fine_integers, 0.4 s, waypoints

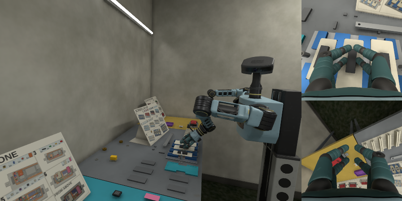R 313 -481 162, 16 -8 -98, 43 90 0, 12, tips 19 -14 131, 19 14 131, -19 14 131, -19 -14 131. L 460 3 52, 74 9 -67, 12 -99 0, 2, tips 19 11 129, 19 -8 127, -19 -18 130, -19 18 130. Base. Camera 347 1120 521, 30 -94 -15, -95 -31 2
31261,-48081,16186,6618,28960,-588,1162,1858,-1392,13126,1857,1390,13138,-1857,1401,13090,-1857,-1400,13149,46030,294,5192,-28203,-1682,-12556,247,1892,1113,12856,1857,-754,12722,-1857,-1796,13019,-1857,1787,13024,0,0,0

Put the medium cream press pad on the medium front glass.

31266,-48074,16189,6615,28953,-601,1144,1858,-1391,13128,1857,1352,13089,-1857,1360,13085,-1857,-1363,13101,46013,325,4969,-28024,-1673,-12919,230,1893,1103,12851,1857,-749,12726,-1857,-743,12660,-1857,720,12660,5,-7,-1
